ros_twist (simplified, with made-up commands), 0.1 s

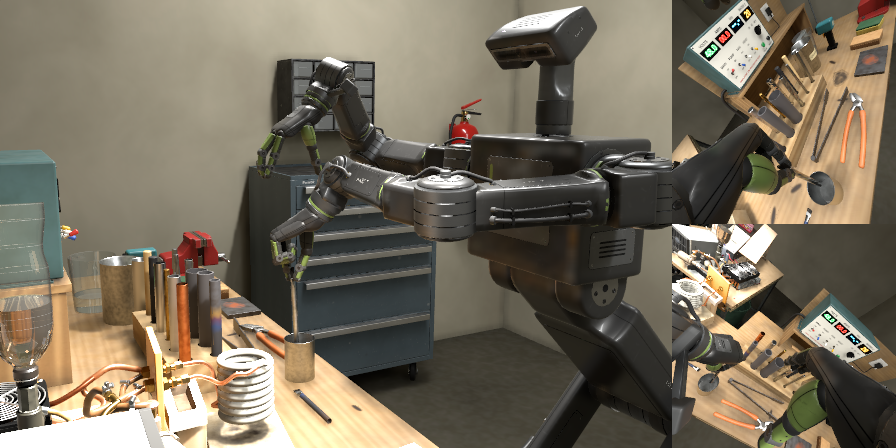R 373 -371 399, 0 0 -100, 100 0 0, 96, tips 15 -12 123, 21 106 124, 4 106 125, -13 107 122, -28 104 102. L 423 -262 210, 1 0 -100, -77 63 -1, 0, tips 15 -40 125, 16 -54 126, 6 -43 69, -10 -41 61, -22 -40 55. Camera 923 887 536, -45 -87 -18, -89 46 0

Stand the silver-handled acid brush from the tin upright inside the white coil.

right_twist: {linear: {x: 0.000, y: 0.000, z: 0.000}, angular: {x: 0.00, y: 0.00, z: 0.00}}
right_gripper: {position: 0.096}
right_thumb: {thumb_x: 0.000, thumb_y: 0.000, thumb_z: 0.000}
right_index: {index_x: 0.000, index_y: 0.000, index_z: 0.000}
right_middle: {middle_x: 0.000, middle_y: 0.000, middle_z: 0.000}
right_ring: {ring_x: 0.000, ring_y: 0.000, ring_z: 0.000}
right_little: {little_x: 0.000, little_y: 0.000, little_z: 0.000}
left_twist: {linear: {x: 0.046, y: 0.084, z: 0.200}, angular: {x: 0.00, y: 0.00, z: 0.03}}
left_gripper: {position: 0.000}
left_thumb: {thumb_x: 0.000, thumb_y: 0.000, thumb_z: 0.000}
left_index: {index_x: 0.000, index_y: 0.000, index_z: 0.000}
left_middle: {middle_x: 0.000, middle_y: 0.000, middle_z: 0.000}
left_ring: {ring_x: 0.000, ring_y: 0.000, ring_z: 0.000}
left_little: {little_x: 0.000, little_y: 0.000, little_z: 0.000}
